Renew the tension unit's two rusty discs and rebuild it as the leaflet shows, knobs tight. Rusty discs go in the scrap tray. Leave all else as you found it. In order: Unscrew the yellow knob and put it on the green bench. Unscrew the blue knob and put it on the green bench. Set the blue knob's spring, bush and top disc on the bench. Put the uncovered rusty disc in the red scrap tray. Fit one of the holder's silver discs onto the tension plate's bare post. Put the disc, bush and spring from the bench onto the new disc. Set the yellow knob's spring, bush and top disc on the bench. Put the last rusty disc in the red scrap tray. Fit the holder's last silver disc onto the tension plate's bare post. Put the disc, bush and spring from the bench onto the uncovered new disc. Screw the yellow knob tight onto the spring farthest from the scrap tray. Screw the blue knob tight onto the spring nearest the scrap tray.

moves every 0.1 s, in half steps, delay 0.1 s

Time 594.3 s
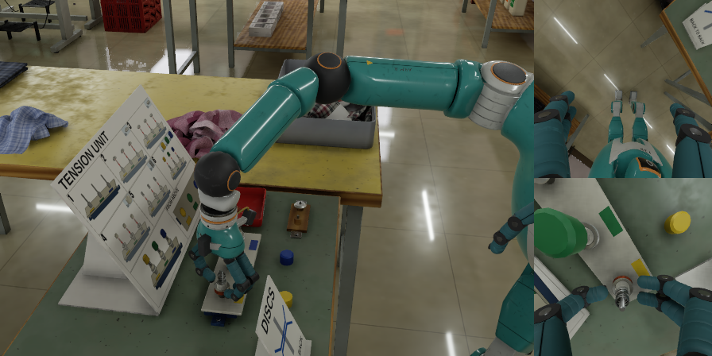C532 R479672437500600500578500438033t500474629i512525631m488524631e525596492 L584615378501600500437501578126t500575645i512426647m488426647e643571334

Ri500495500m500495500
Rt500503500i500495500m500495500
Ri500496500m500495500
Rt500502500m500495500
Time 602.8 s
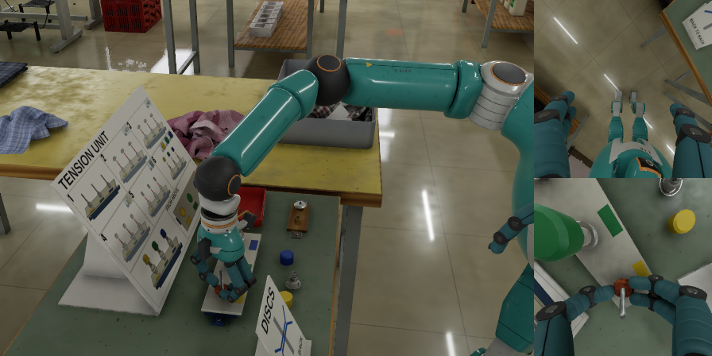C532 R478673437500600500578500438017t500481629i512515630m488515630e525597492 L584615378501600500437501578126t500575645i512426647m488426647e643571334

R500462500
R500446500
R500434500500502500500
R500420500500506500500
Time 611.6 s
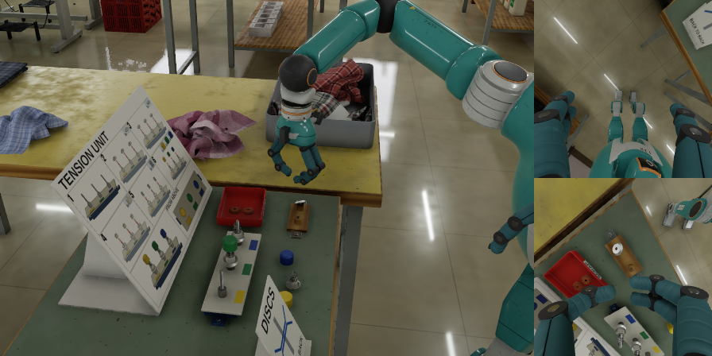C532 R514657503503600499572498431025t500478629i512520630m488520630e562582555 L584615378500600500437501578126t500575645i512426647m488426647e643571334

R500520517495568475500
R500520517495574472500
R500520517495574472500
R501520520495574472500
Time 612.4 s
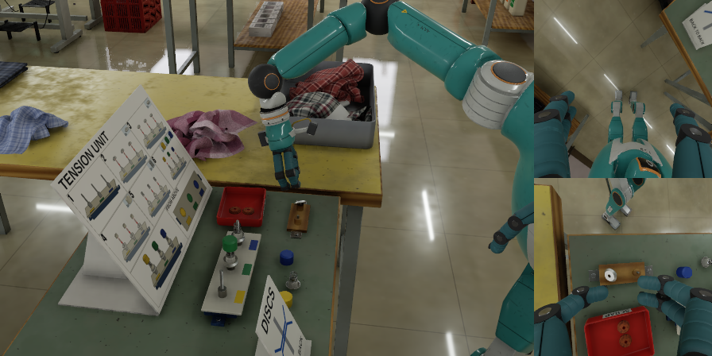C532 R515665510529591472468481407035t500473629i512526630m488525630e560583554 L584615378500600500437501578126t500575645i512426647m488426647e643571334

R504520519495574472500
R505520521495572475500
R505520521495572475500
R506518516496564478500e520504514
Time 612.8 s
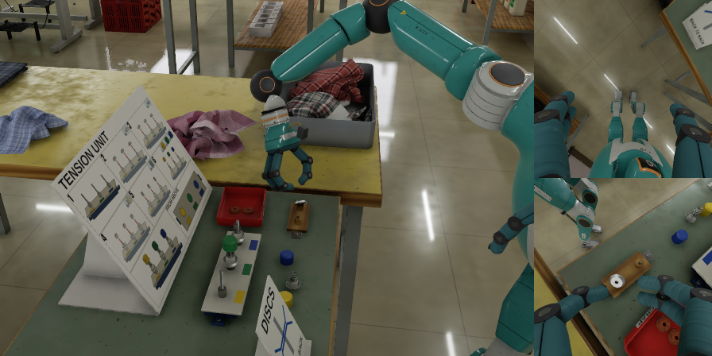C532 R515670514526584452420491440035t500473629i512526630m488525630e563582556 L584615378500600500437501578126t500575645i512426647m488426647e643571334

R504514512495552482500
R502508508498532489500
R501504503
hold
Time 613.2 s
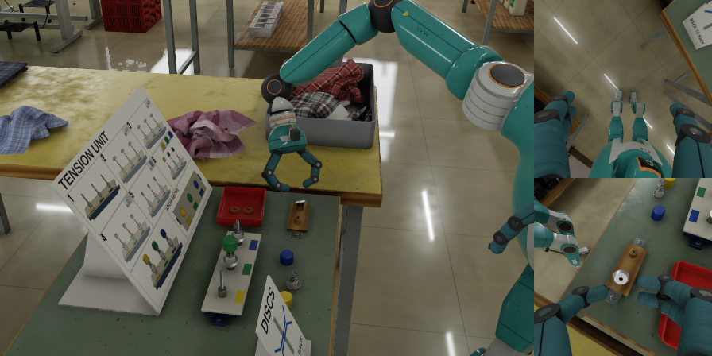C532 R516672516519580443405500469035t500473629i512526630m488525630e565583558 L584615378500600500437501578126t500575645i512426647m488426647e643571334

hold
hold
R503506495496500499500
R507514490494500498500
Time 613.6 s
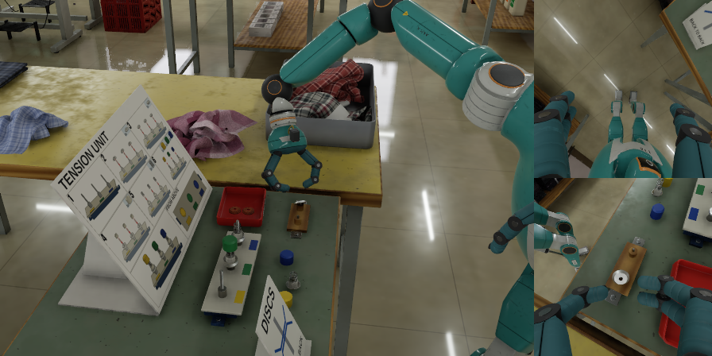C532 R516673515519579442405500469035t500473629i512526630m488525630e565583558 L584615378500600500437501578126t500575645i512426647m488426647e643571334

R507522486494500498500
R510526482496498499500
R509522484
R506516487
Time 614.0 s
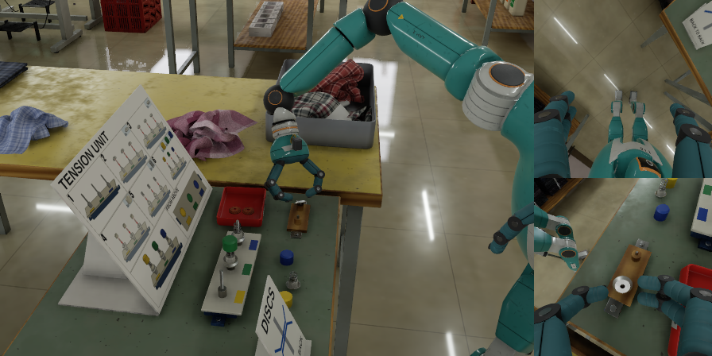C532 R518677511520577439405500468035t500473629i512526630m488525630e562584556 L584615378501600500437501578126t500575645i512426647m488426647e643571334

R502508494
hold
R500500500
hold
Rt500506500i500496500m500496500
R499500502t500507500i500489500m500490500
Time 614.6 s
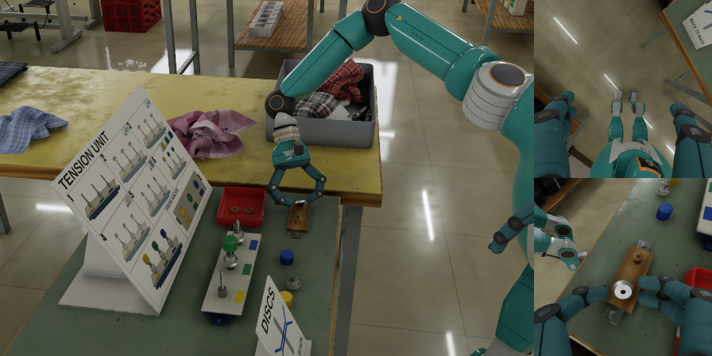C532 R518679511520577440405500468034t500474629i512525630m488525630e562584556 L584615378500600500437501578126t500575645i512426647m488426647e643571334

Rm500493500
Ri500495500m500495500
Ri500497500m500497500
Rt500497500i500499500m500499500
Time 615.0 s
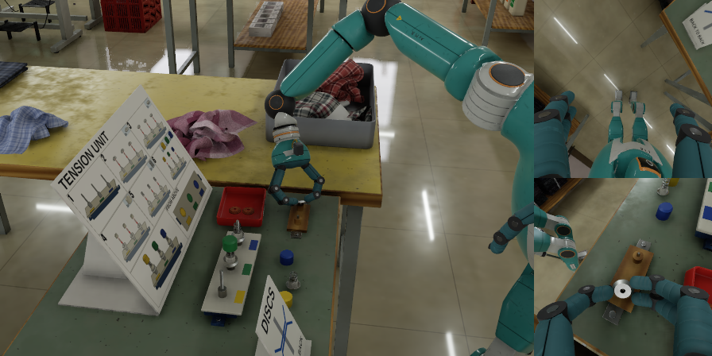C532 R518679511520577440405500468020t500480630i512516630m488517631e562584556 L584615378500600500437501578126t500575645i512426647m488426647e643571334

Rt500499499i500498499m500499499
Rt500499499
Rt500502499i500497499m500497499
hold
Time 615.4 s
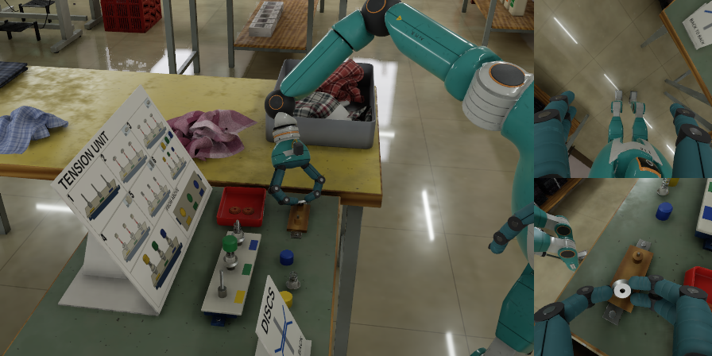C532 R518679511520577440405500468019t500479629i512515630m488516630e562584556 L584615378500600500437501578126t500575645i512426647m488426647e643571334

Rt500501501i500501501m500501501
Rt500503500i500499500m500500501
Rt500504499m500499499
Rt500504499i500497499m500498499
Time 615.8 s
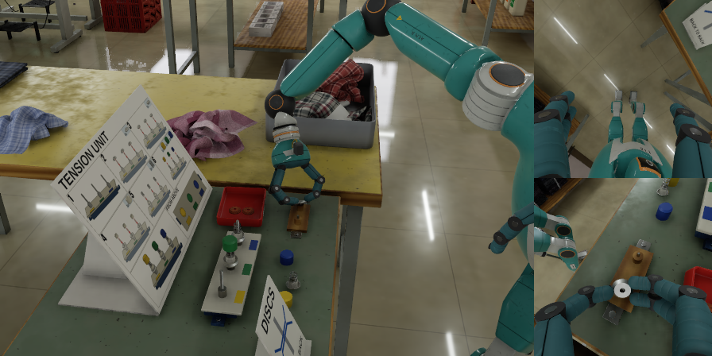C532 R518678511520577440405500468018t500480629i512515630m488515630e562584556 L584615378500600500437501578126t500575645i512426647m488426647e643571334

Rt500504499m500497499
hold
hold
R498492503
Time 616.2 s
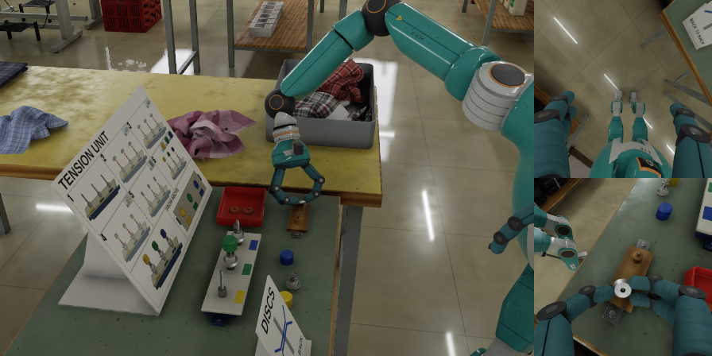C532 R518678511520577440405500468017t500481629i512515630m488515630e562584556 L584615378500600500437501578126t500575645i512426647m488426647e643571334

R497482505
R496472502503494502500
R495462497507484505500
R493448483516464509500
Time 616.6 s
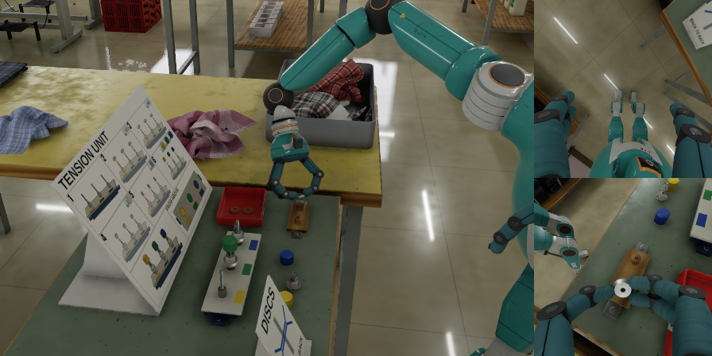C532 R517673511522579443407499463017t500481630i512515630m488515630e564583557 L584615378500600499437501578126t500575645i512426647m488426647e643571334

R487436469523448516500
R482436459528440519500
R481442453528438519500
R474456439520438521500
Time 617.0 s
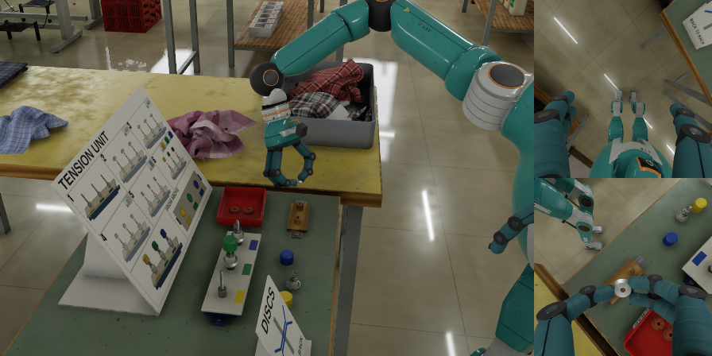C532 R514659504529591471432498427017t500481630i512515630m488515630e559582553 L584615378501600499437501578126t500575645i512426647m488426647e643571334

R466470426510436524500
R461482415505434525500
R458490410505434525500
R455496406505434525500
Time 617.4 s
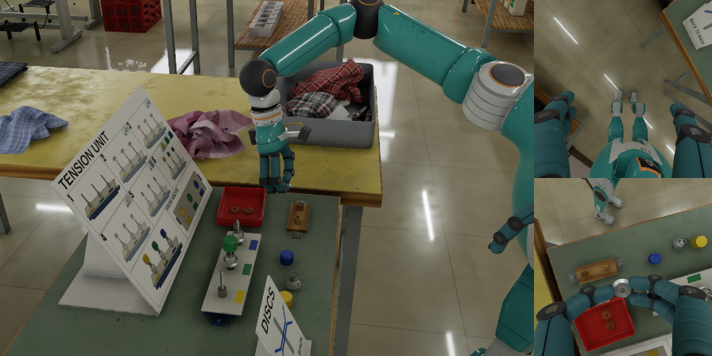C532 R505655487520597490476495403017t500481630i512515630m488515630e547584543 L584615378501600499437501578126t500575645i512426647m488426647e643571334

R457496407503434527500
R457496407503434527500e453504431
R457496407505434525500e456500426
R456498409502440518500
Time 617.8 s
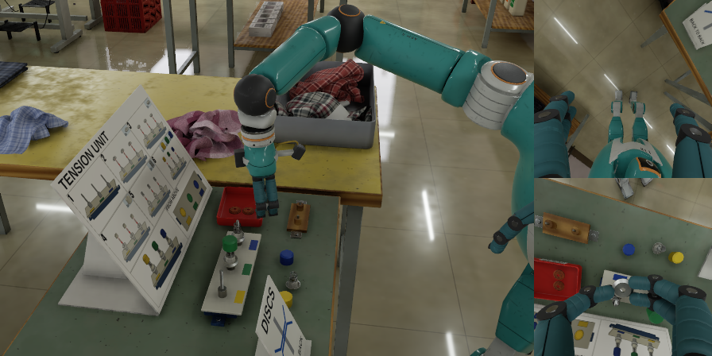C532 R495654467503600499527498404017t500481630i512515630m488515630e536585527 L584615378500600499437501578126t500575645i512426647m488426647e643571334

R455502411500446507500
R453502409499448502500
R456502412499450502500
R461502422501456503500
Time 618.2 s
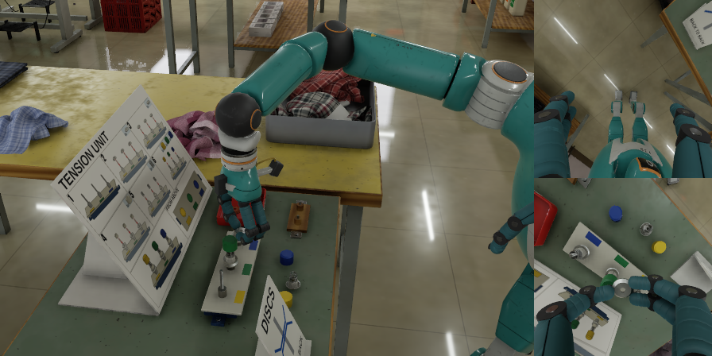C532 R485654447501600499563499422017t500481630i512515630m488515630e528589507 L584615378501600499437501578126t500575645i512426647m488426647e643571334

R467500436501464503500e486510422
R477500455500476500500e494502442
R487500474500486500500e498504467
R494500488499492502500
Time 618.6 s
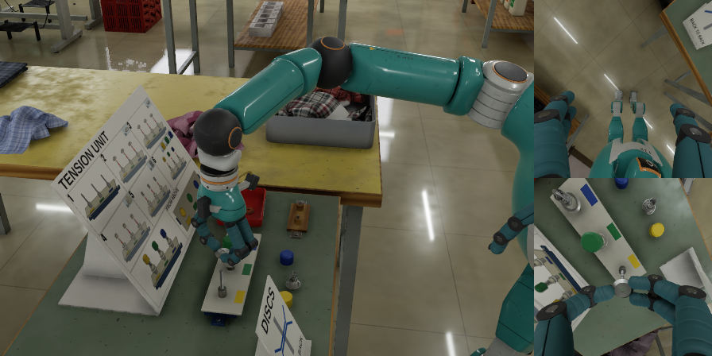C532 R479654437501600500577500437017t500481630i512515630m488515630e526591494 L584615378501600499437501578126t500575645i512426647m488426647e643571334

hold
hold
hold
hold
R499510502
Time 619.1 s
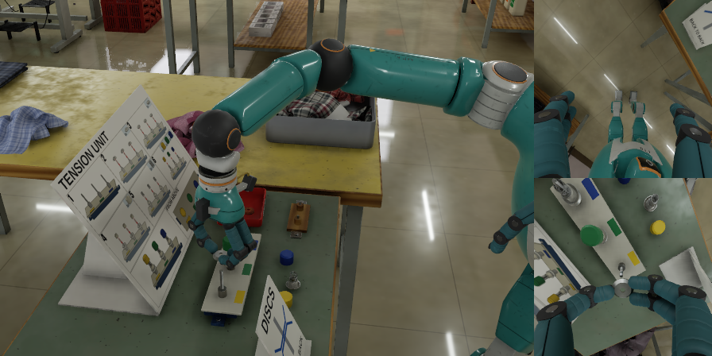C532 R479654436500600499578500438017t500481630i512515630m488515630e526591494 L584615378500600500437501578126t500575645i512426647m488426647e643571334

R498520503
R499532502
R499540502
R499534502
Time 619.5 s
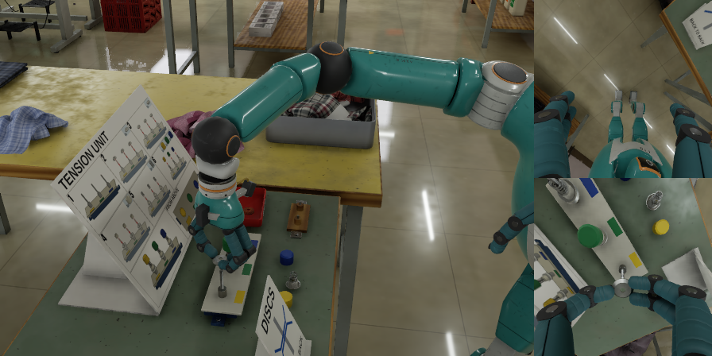C532 R479659436500600499578500438017t500481630i512515630m488515630e525594494 L584615378500600500437501578126t500575645i512426647m488426647e643571334

R500522500
R500514500
R500512500
hold
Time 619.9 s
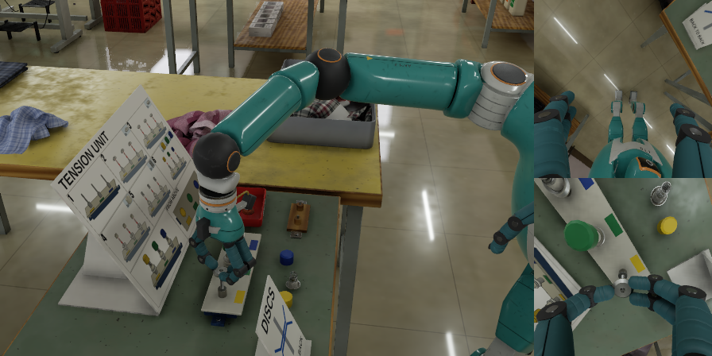C532 R478664437500600499578500438017t500481630i512515630m488515630e525596494 L584615378500600500437501578126t500575645i512426647m488426647e643571334

R500502500
hold
hold
R500508500
R500516500501500498500
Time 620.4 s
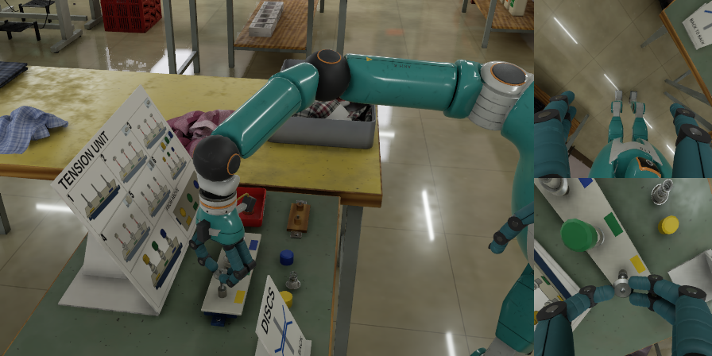C532 R478666437500600499578500438017t500481630i512515630m488515630e525596494 L584615378500600500437501578126t500575645i512426647m488426647e643571334

R500528500
R500536500
R502532501
R500522500
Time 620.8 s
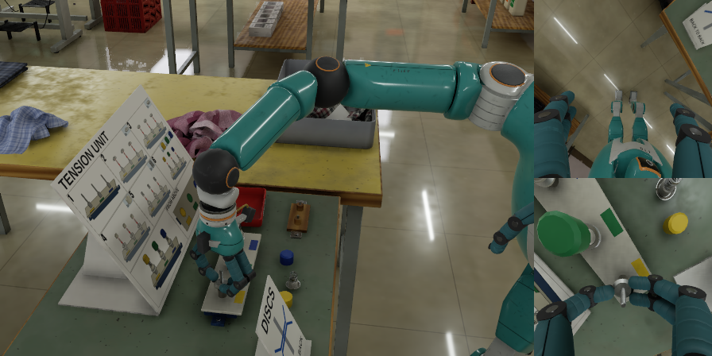C532 R478672437501600500578499438017t500481630i512515630m488515630e525600493 L584615378501600500437501578126t500575645i512426647m488426647e643571334

hold
R500502500
R500500500
hold
Rm500498499
R500500500500502500500t500501499i500501500m500501500
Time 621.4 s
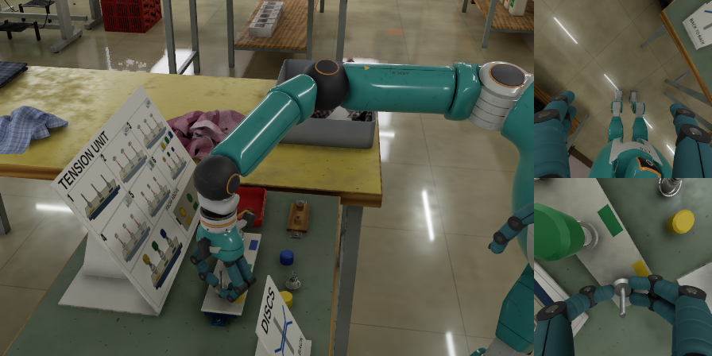C532 R478674437501600500578499438017t500481630i512515630m488515630e525600493 L584615378500600500437501578126t500575645i512426647m488426647e643571334

Rt500496500i500506500m500506500
R500498500500504500500t500493500i500510500m500510500
Rt500492500i500510500m500510500
R500500500500504500500t500495500m500506500e501492498
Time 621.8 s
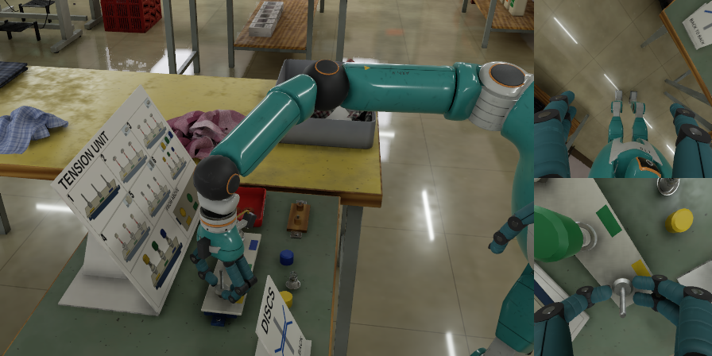C532 R478673437501600500577499436031t500475629i512523630m488523630e525600493 L584615378500600500437501578126t500575645i512426647m488426647e643571334

R500498500t500498500
R500484500i500501500
R500470500
R500440500
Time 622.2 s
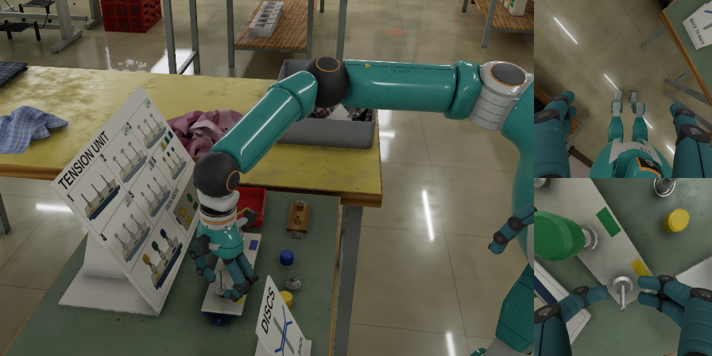C532 R478670437501600500576499435036t500473629i512526630m488526630e525598493 L584615378501600500437501578126t500575645i512426647m488426647e643571334

R506420502
R534428514
R564456527
R584478536500498500500e517468577
